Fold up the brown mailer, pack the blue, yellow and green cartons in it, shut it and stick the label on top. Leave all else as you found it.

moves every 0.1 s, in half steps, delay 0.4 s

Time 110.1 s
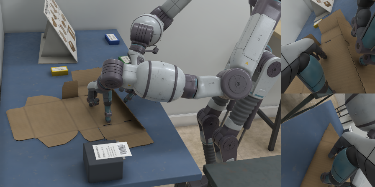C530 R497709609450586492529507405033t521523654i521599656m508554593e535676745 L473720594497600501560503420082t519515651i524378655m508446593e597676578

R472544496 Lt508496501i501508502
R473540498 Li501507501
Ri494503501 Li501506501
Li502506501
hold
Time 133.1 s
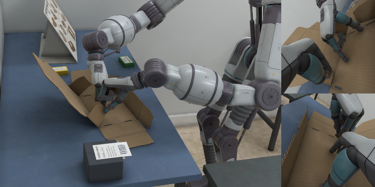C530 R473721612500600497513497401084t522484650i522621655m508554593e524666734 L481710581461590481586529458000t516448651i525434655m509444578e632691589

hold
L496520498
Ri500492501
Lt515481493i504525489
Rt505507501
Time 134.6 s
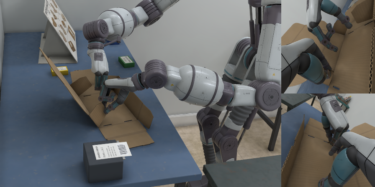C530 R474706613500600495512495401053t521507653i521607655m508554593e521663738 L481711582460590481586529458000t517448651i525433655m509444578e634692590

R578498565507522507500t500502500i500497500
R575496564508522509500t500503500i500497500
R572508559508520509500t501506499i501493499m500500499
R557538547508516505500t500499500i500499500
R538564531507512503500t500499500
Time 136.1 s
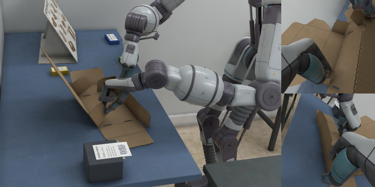C530 R498707636487599506482504402030t521523653i522593655m508554593e535672766 L481711582461590481586529458000t517448651i525433655m509444578e634692590

R488454526495516491500
R465454543491526485500
R444470551488530481500
R428488551490530480500
R421500551491532482500
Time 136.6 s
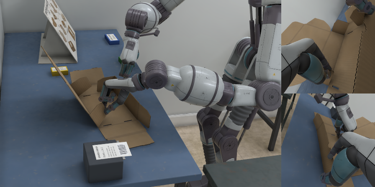C530 R498702636488599506480503402031t521523653i522593655m508554593e534671765 L481711582461590481586529458000t517448651i525433655m509444578e634692590

R417504549489532483500
R417508549489530483500
R416508550489530483500
R418508550489532483500
R420508549489532483500
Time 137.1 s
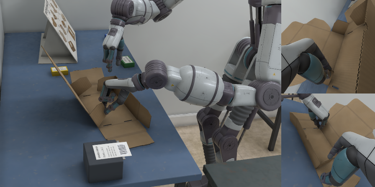C530 R482695649505600497453499412031t521523653i522593655m508554593e535669774 L481711582461590481586529458000t517448651i525433655m509444578e634692590

R422512548491532482500
R427518550492530484500
R442530550491530485500
R459536544493526488500
R481524523496514493500
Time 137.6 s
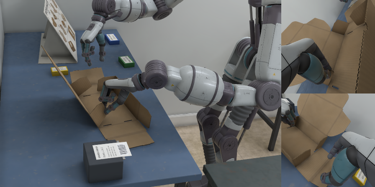C530 R460697662519597482429501429031t521523653i522593655m508554593e536668779 L481711582461590481586529458000t517448651i525433655m509444578e634692590

R496508505
R499504498501500502500
hold
R500496493501496502500 L496514498t511487496i503517494
R506478480503488505500 L496508498t503497500i501504499
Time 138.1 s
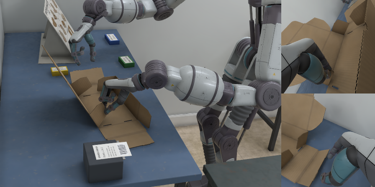C530 R450702672526592471417506445031t521523653i522593655m508554593e538669781 L481712582461590481586529458000t517448651i525433655m509444578e634692590

R513466459504480510500 L495502496t500501500i500500499
R525474430505474511500 L498502497i500500499
R534490411506472510500 L499506498t502501500
R540500400505470511500 Lt502501500i500501500
R540500400505470511500 Lt502504500i500498500
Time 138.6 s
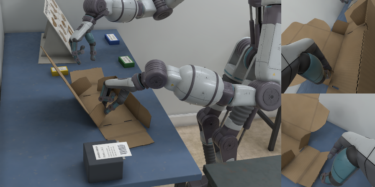C530 R450699669524594474420504440031t521523653i522593655m508554593e537668780 L481711582461590481586529458000t516448651i525431656m509444578e634692590

R540502400505472511500 Lt504510501i499493499m500501505
R538500401505472511500 L500494500t504515501i498489499
R540500400505470511500 L500466500t503515502i498488500m500501509e492498498
R541504402505470511500 L499438498501502497500t502513501i499489500m499500506e482492485
R539512408503470512500 L497426492502510492500t501511501i499490500m499499505e468478459
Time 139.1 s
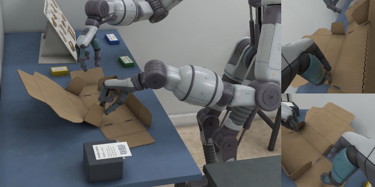C530 R460697645519597485439500421031t521523653i522593655m508554593e531668766 L481711581461590482586529458000t517452651i524429655m509444578e633692589

R532530422503470512500 L493432485502518487500t501511500i499490500m500500503
R521562450505470511500 L487454480501524483500t500509500i499491500m500500503
R510588478505470511500 L486476478503530479500
R504596495505472511500 L485488476504532476500m500500503
R502584499502476511500 L485490476502532477500
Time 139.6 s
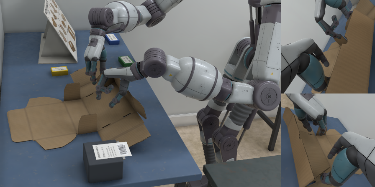C530 R470698619511599494464498407031t521522653i522593655m508554593e525667747 L481698581463592484585526454025t521473653i522411655m508445589e629689585

R503566501500482507500 L485494476502532477500
R501548502501488506500 L485496476503532479500
R502540503 L485498476503532479500
Rt498502500 L484502477502530477500
Rt497502500 L478500476502530477500
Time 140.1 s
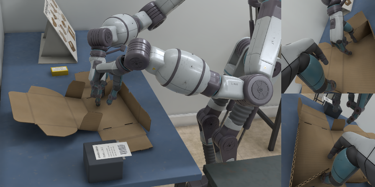C530 R472720614501600499489499401031t521522653i522593654m508554593e526668739 L478692575478597493572511432035t521480653i522404655m509445593e614676569

L479496478502528480500
L487496487502516487500
Rt496503501i500502501
Rt496504501 L495500496
Rt495504501
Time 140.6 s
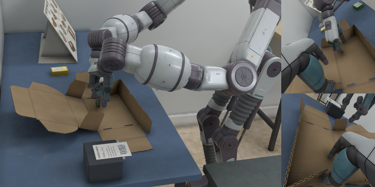C530 R472720614499600499492499400031t523521653i522592654m508554593e526668738 L475692570497600500550501414035t521480653i522404655m509445593e595663562

Ri500502501 L489500490t500497500i500502500
Rt495503500 L477504474500506500500t500494500i500505500
Rt495503499 L469512461501510502500
Ri500503500 L471536464500508500500t500496500i500505500
Rt494504499 L480558475500506500500t500496500i500505500
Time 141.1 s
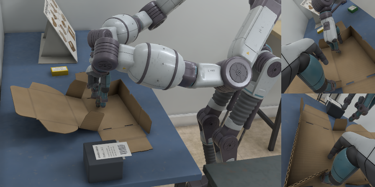C530 R472720614499600500492500400030t523522654i522592655m508554593e526668738 L475691569500600500546500411035t521480653i522404655m509445593e590659562

Rt494504499 L487560487i500505500
L493546493t500496500i501505500
Rt493504499 L495526496t500496500i501505500
Lt500496500i501505500
Ri500503501 Lt500496500i500505500
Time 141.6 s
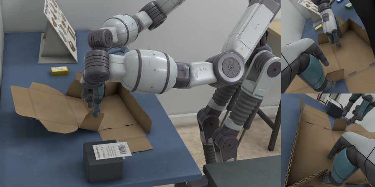C530 R472720614499600500492500400031t523522653i522593654m508554593e526668738 L470700562500600501541501409024t521473653i522411655m509445593e583655563

Lt500496500i500505500
Lt500495500i500505500
Rt492505499 Lt500495500i501505500
Lt500495500i501505500
Lt500495500i501505500
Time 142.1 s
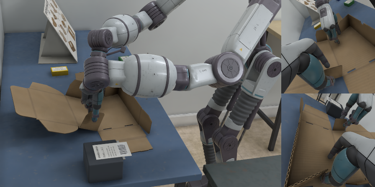C530 R472720614499600500491499400031t523522653i522593654m508554593e526668738 L470704562499600500541500409015t521467653i523419655m509445593e583656564

Rt494504500 Lt499495500i500505500
Rt495504500i499504501 Lt500495500i500505500
Lt500495500i500505500
Rt497503500 Lt500495500i501505500
Rt498503500 Lt500495500i501505500
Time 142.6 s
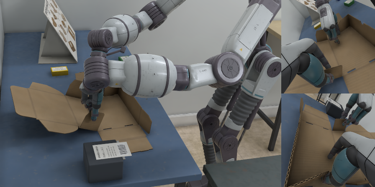C530 R472720614499600499492499400029t519524653i522592654m508554593e526668738 L470704562499600500541500409003t522460653i524427655m509445593e583656564

Rt499502500 Lt500495500
Lt500492497i501508497m500500499
Rt500502500i500505501 Lt502481492i503520491m500500496
Lt504470486i506530484
Rt501501500 Lt504469486i506530484m500500496
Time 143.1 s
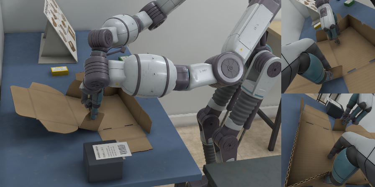C530 R472720614499600499492499400029t518524653i522592655m508554593e526668738 L470704562499600500541500409000t521453654i525433656m509445593e583656564

Rt501501501 Li506530485m500500496
Rt502501501 Lm500500496
Ri499506501 Lm500500496
Lm500500496
Rt503500500 L493504497
